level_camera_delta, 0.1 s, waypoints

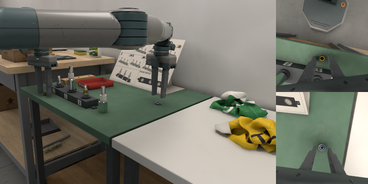R 99 275 939, 0 100 0, 68 0 -73, 40. L -415 304 1004, 0 100 0, -91 0 40, 40. Base. Camera 323, 1 28 96, 100 -4 0

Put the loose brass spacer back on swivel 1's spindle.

R500500499 L499504500501501500500 B500499500
